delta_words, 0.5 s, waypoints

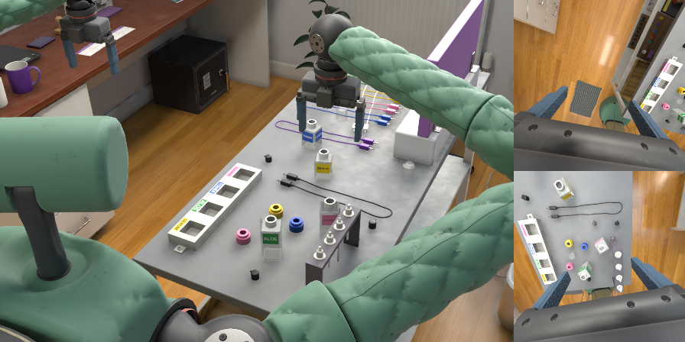R 122 712 1145, 0 100 0, 92 0 -39, 110. L -428 672 1418, 0 100 0, 92 0 -39, 110. Base. Camera 998, -3 58 82, 100 4 0

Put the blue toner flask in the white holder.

R left 1 L left 1 tipaway 0 B511596415
